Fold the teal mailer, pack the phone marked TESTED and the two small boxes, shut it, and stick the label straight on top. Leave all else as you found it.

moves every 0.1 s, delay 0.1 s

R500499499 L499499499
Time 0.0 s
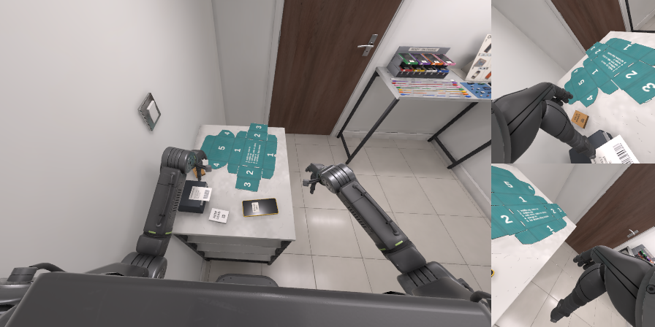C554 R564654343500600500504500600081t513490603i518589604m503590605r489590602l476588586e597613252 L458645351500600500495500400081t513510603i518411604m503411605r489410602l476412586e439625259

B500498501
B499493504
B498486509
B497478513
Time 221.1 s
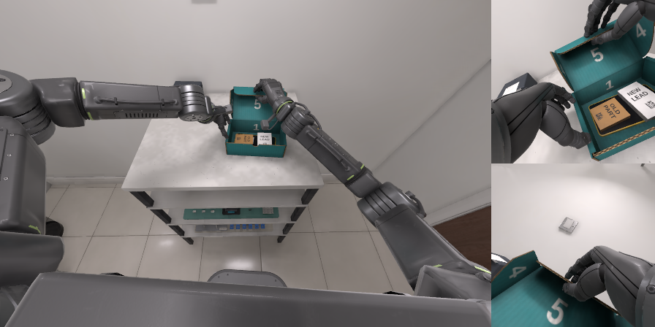C554 R510588390455554570485417554007t513527604i518546606m503547605r489547604l476542592e582597292 L483608367530595498502497400057t514495604i519425605m503426605r489425602l477423591e409544306

Rt500484500i500522497m500521499r500522497l500522500
R500502500499500500500t500483500i499525495m501524498r501523496l500521500
Rt500490501i498519496m501519498r501511499l501512500
Rt500496501i499508500m501508500r500503501
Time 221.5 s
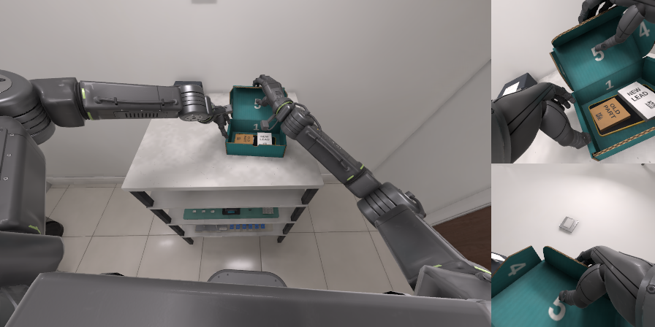C554 R509589390455555570485418555046t513511604i518570603m503569604r490569601l476566592e582597292 L483608367530595498502497400057t514495604i519425605m503426605r489425602l477423591e409544306

Ri500496503m500497502l501503499
Ri501491503m500493502r499498501
Rt500501499i501493502
Rr500499500
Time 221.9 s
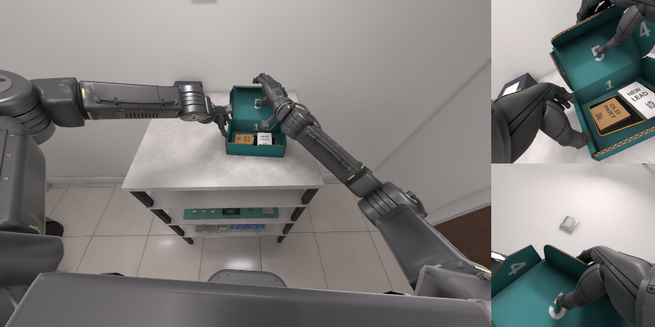C554 R510589390455556570485418555055t512507605i517575604m504574605r490572602l477573592e582597292 L483608367530595498502497400057t514495604i519425605m503426605r489425602l477423591e409544306

hold
Rm500499500
hold
R500501501
R498494494499498499500
R494478477496495495500
R491460463491491490500
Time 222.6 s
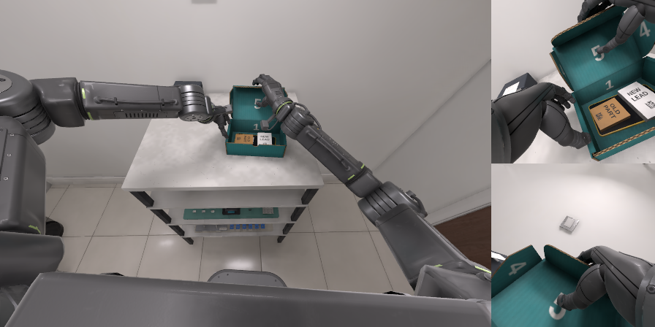C554 R509589390455556570484418556051t513508604i518572605m504571605r490572602l477573591e582597292 L483608367530595498502497400057t514495604i519425605m503426605r489425602l477423591e409544306

R489449458486489486500
R489445468479490483500
R489445488473493482500
R491450503473496483500
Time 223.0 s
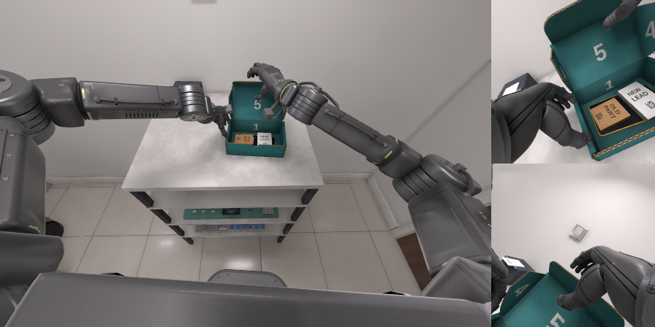C554 R505574378457570557468429563051t513508604i518572605m504571605r490571602l477573591e594575298 L483608367530596498502497400057t514495604i518425605m503426605r489425602l477423591e409544306

R494465506481498489500
hold
hold
hold
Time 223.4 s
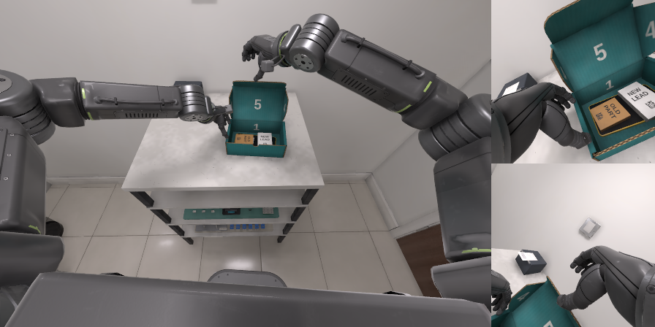C554 R504561378467587536457452576051t513508604i518572605m504571605r490571602l477573591e590551304 L483608367530595498502497400057t514495604i519425605m503426605r489425602l477423591e409544306

hold
R501508521496500497500
R502516541493500495500
R502525547489501492500
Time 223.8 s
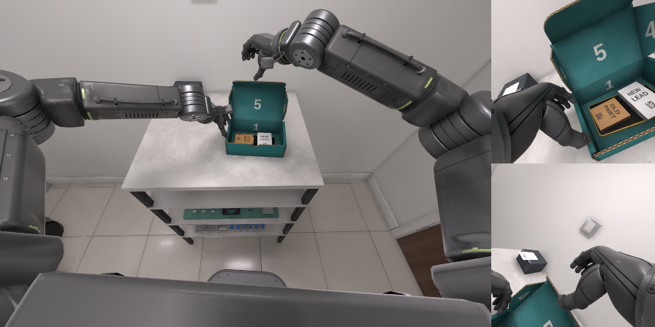C554 R504562379468588535456454577051t513508604i518572605m504571605r490571602l477573591e589550305 L483608367530596498502497400057t514495604i518425605m503426605r489425602l477423591e409544306

R502530537488501492500
R501525512491501493500e481497507
R500517488494500496500
R499512467
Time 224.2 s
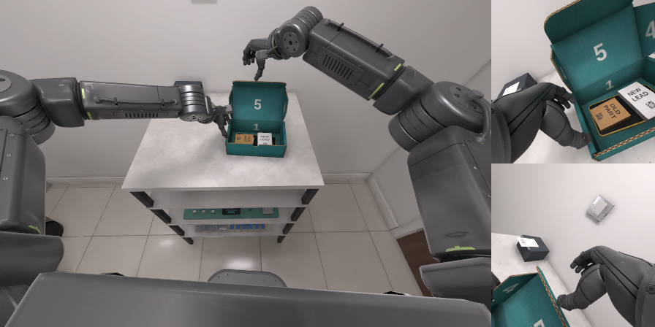C554 R504570391477594523453468582051t512508604i518572605m504571605r490571602l477573591e578549309 L483608367530595498502497400058t514496604i519425605m503426605r489425602l477423591e409543306

R498512456
R497518453
R497522458t500498501
R498524469
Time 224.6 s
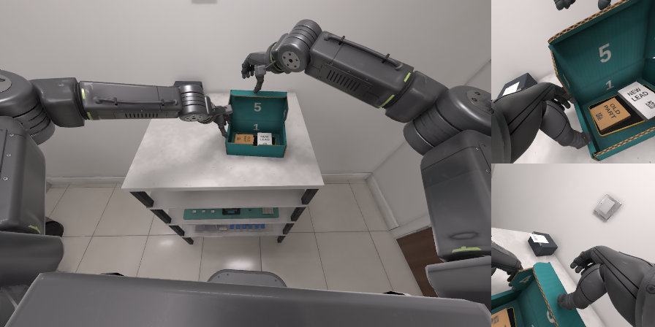C554 R504575379478595521452471583050t512509604i518572605m504571605r490571602l477573591e585550307 L483608367530595498502497400057t514495604i519425605m503426605r489425602l477423591e409544306

R499523480
R499528483t500498500e507511496
R499534481t500498500
R499535483498500498500
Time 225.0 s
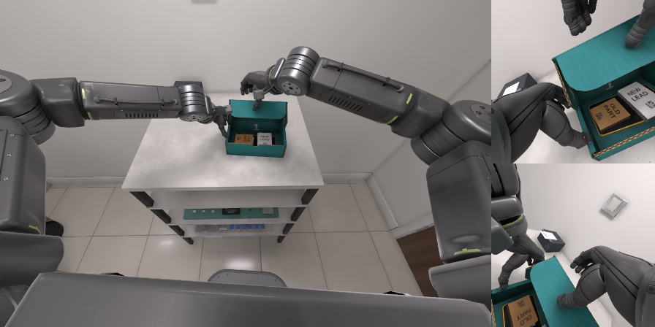C554 R503583370478595521452471583051t513508605i518572605m504571605r490572602l477573591e590555305 L483608367530595498502497400057t514495604i519425605m503426605r489425602l477423591e409544306

R499531487498501497500
R499522492498501497500i500499500r500498500l500498500
R499515495t499507500i500495500m500498500r500494500l500494500
Ri500492500
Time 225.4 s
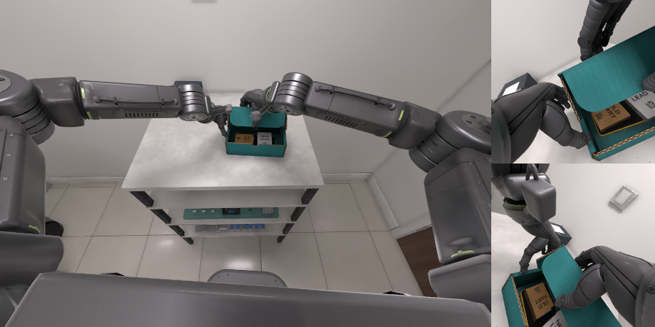C554 R503592365481596520453473584055t513506605i517575605m504571605r490571602l477573591e591559304 L483608367530595498502497400057t514495604i519425605m503426605r489425602l477423591e409543306

R500507498i500489501
Rt500504500
R500503500
Rt499505499i501494500
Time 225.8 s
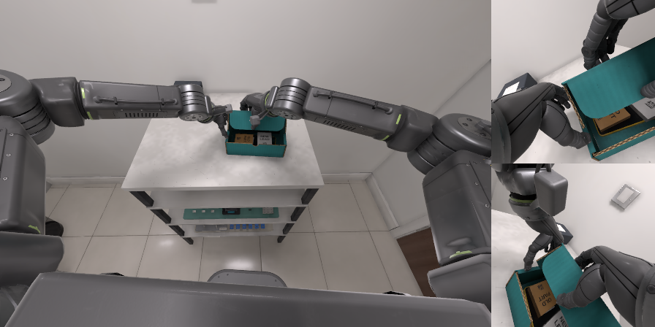C554 R502594364481596519453474584050t513508605i517572605m504569605r490566602l477567591e591560304 L483608367530595498502497400057t514495604i519425605m503426605r489425602l477423591e409543306

hold
hold
R500511499498500498500t499503500i500496500
R499520497497500496500t500501500i500499500
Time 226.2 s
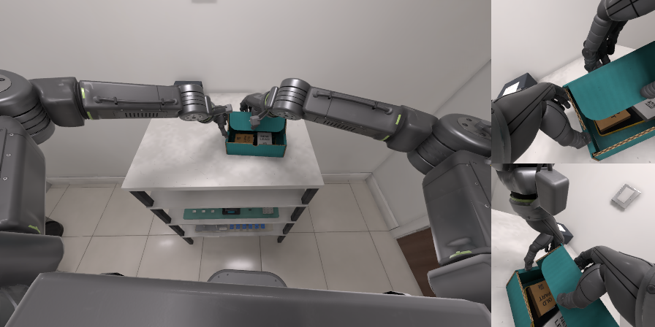C554 R502594364481596519453474584049t514509604i518572605m504569605r490566602l477567591e591560304 L483608367530596498502497400057t514495604i519425605m503426605r489425602l477423591e409543306

R499523496496500494500t500499500i500501500
R498520496496501494500t499499500m500502500r500502500l500502500
R498517495496501493500t499499500i500501500m500502500r500503500l500503500
R499515495496501493500
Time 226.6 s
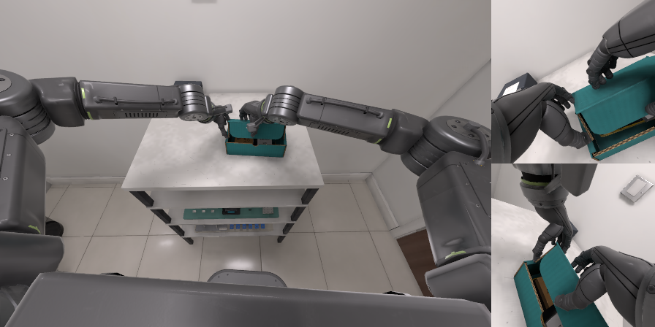C554 R502601362487598516452480585056t515505604i518575605m503571605r490567602l477568591e589561305 L483608367530596498502497400057t514495604i519425605m503426605r489425602l477423591e409543306

R499513495497500494500t498502500
R499512494497500496500
R502510489t497505501i500499501
R504510483
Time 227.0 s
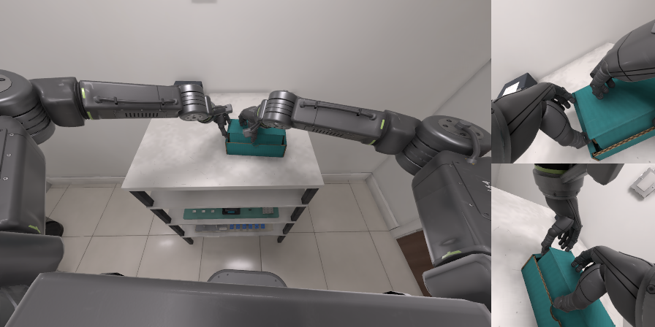C554 R502604360493599513452485586059t515503604i517576605m503574605r490568602l477570591e587562305 L483608367530596498502497400057t514495604i519425605m503426605r489425602l477423591e409543306

R505511481500499500500t498504500e510504494
R505513482502500502500t499501499i500499500m500499500r500505500l500505500
R505514487504500502500t500506499i500496500m500498500
R504515492504500502500t501514499i500492500m500494500
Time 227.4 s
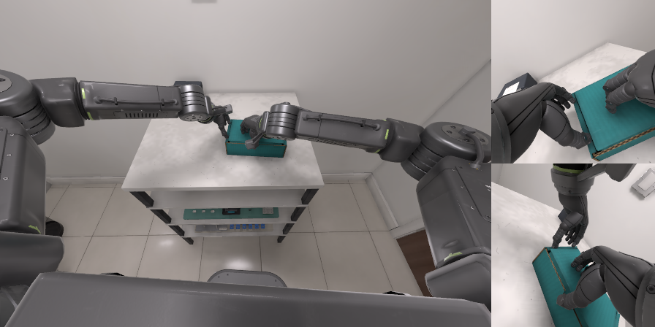C554 R504608354492599515452483586055t513508604i517575606m503576605r490571602l477574592e590564303 L483608367530595498502497400058t514496604i519425605m503426605r489425602l477423591e409544306

R503511496t500497500i500498499m500497500
R502506498501500501500
R501505499i500501500
Rm501496501
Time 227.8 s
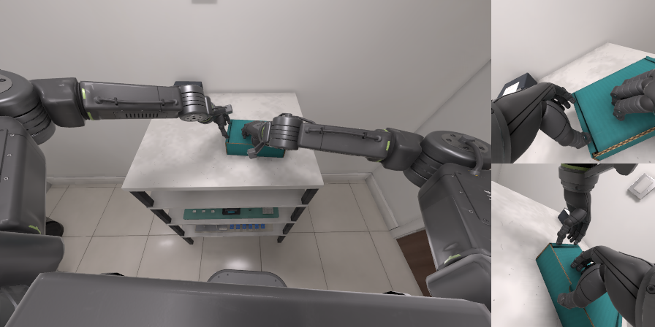C554 R504611352490598519452479585054t513508604i517573605m503576604r489573602l477575591e592567302 L483608367530595498502497400057t514495604i519425605m503426605r489425602l477423591e409544306

Rm501495501
Rm501494501
hold
Rm501493501
R501498500 L492499499503500501500t499494501i499505501m500505500r500506500l500506501
R501487500m500492501 L478480499508499503500l500506501
R510478500498499500500 L460469505518498506500t498493500l500504500
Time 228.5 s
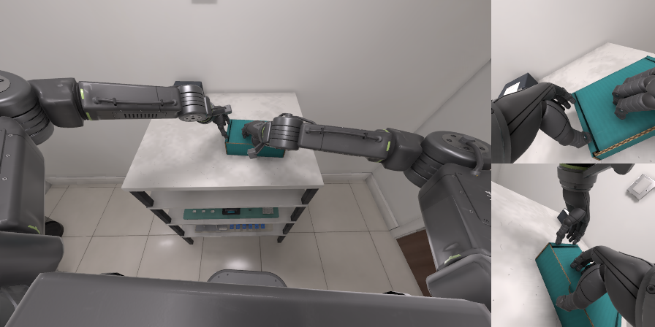C554 R504610352490598519452479585055t512506604i517573605m504575606r489573602l477575591e592567301 L482608367529596499503499400053t514493605i518427605m503428605r489428602l477428592e408543306

R525471498499497500500m500497500 L444470514529497509500t499495500i500503500m500503500l500499499
R545473496500496500500m500503499e537477477 L436482522536496511500i500503500m500503500l499498498e464514471
R551481497m500504499 L443492523534496510500t500502500i500501499m501500500l499497499e473518477
R537490499m500504500 L465498515m500499500e484514486
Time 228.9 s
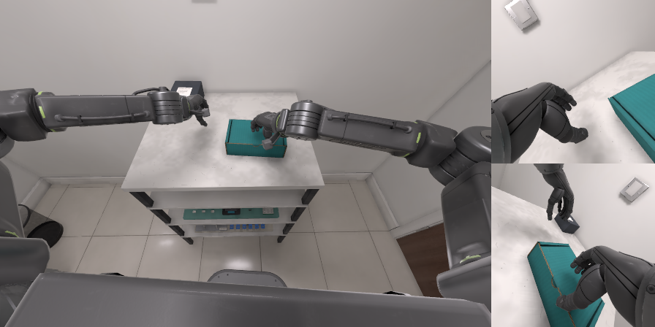C554 R514601352490598518449479584053t512506604i517573605m504570605r490573602l477575591e599561298 L463599373518593531505531405043t513487605i518431606m503432605r490431602l477431593e397544297

R518496500499499500500 L485500506510499503500m500499500l500499499
L496500501t500501500l500499499
Ll500500499
hold
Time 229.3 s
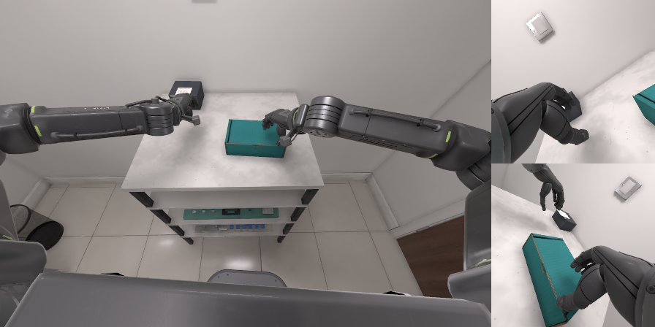C554 R521600352489598517448480583055t512506604i517573605m504573606r489573602l477575591e606558292 L456599376514589544504543410046t513490605i518431605m503431605r490431602l477429592e393547292

R501499499 L500499499
R515497498500499500500 L492499503505500501500
R535495498500498500500 L481500509511499503500
R551493497500497500500 L472500513516498505500
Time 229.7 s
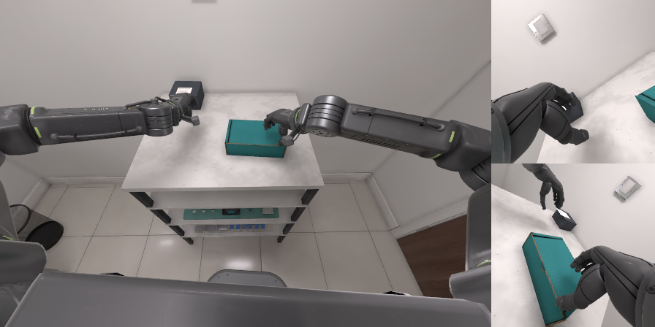C554 R523600351489598516448480583055t512506604i517573605m504573606r490573602l477575591e607558291 L455599377513588546504546411046t513490605i518431605m503431605r490431602l477429591e392548292

R558492497500497500500 L469500515519498506500
R556492497500497500500 L467500516520497506500
R551493498500497499500 L467501516520498506500e496517494
R546494498 L472506520517498505500e502515501
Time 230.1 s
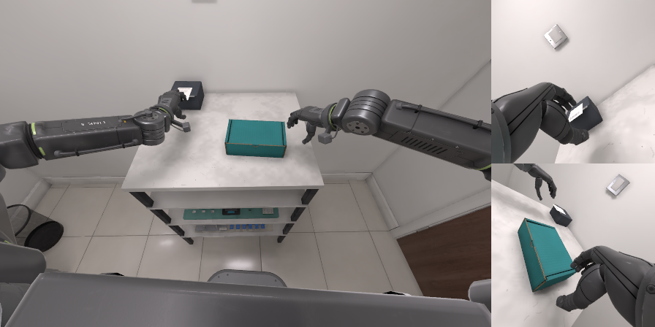C554 R542597351489598516445480581055t512506604i517573605m504573606r490573602l477575591e617555279 L444599383506576564502564423046t513490605i518431605m503431605r490431602l477429591e389554289

R543494499500498499500 L480513525512499504500e509514509
R532495499500498500500 L487518529508499503500
R518497499 L490519530507499502500
R507499499 L493515523
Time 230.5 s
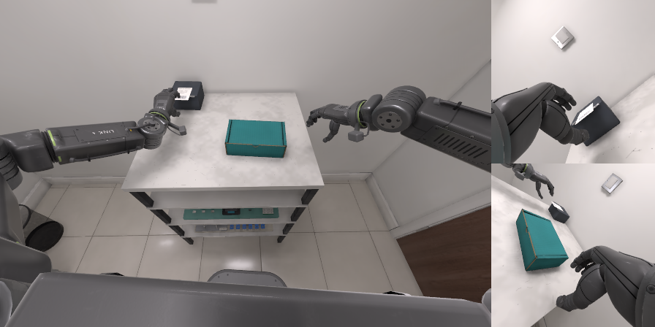C554 R555595351489598516443480580055t512506604i517573605m504573606r489573602l477575591e623554270 L437603392502567574500574433046t513490605i518431605m503431605r490431602l477429591e391559290

L496509512
hold
hold
L500499499
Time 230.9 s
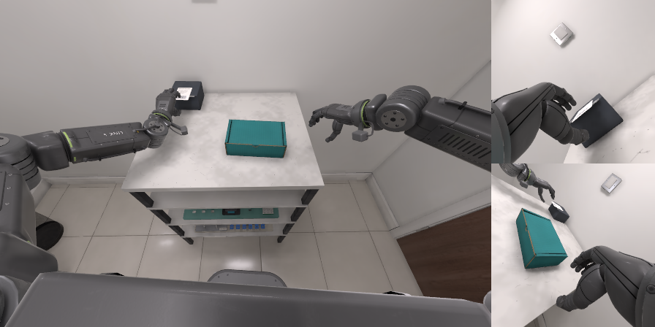C554 R556595351489598516442481579055t512506604i517573605m504573606r490573602l477575591e624553269 L435606397501565576500576435046t513490605i518431605m503431605r490431602l477429591e394562293

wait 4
R500499498 L500499498
hold
hold
hold
